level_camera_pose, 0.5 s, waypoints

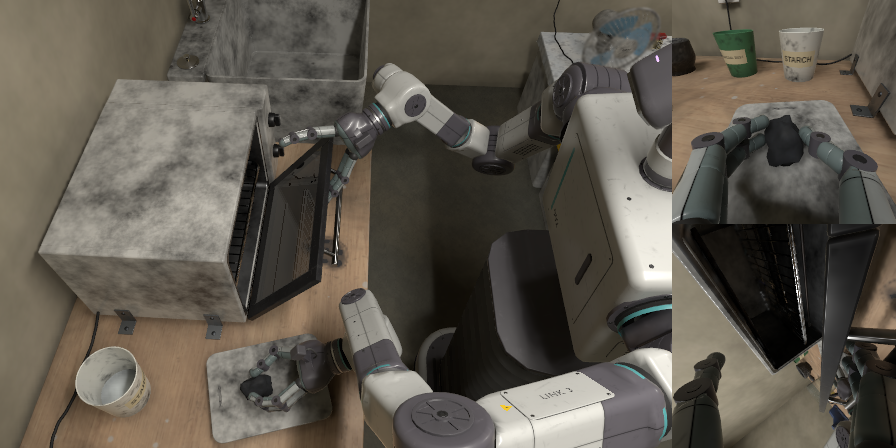R -58 765 660, -81 37 -45, 50 84 -21, 126, tips 0 -75 146, 12 74 146, -12 74 147. L -147 949 299, -91 37 -19, -17 9 98, 34, tips 0 25 146, 12 -24 147, -12 -27 147. Camera 991, 0 82 57, 100 0 0
R485691415419537455550584479126t500500500i500500500m500500500 L463737325409537481483509598034t500500500i500500500m500500500

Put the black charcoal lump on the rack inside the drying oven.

R501707414413516453528594479126i500499500 L463737325409537481483509598029i500509500m500501500
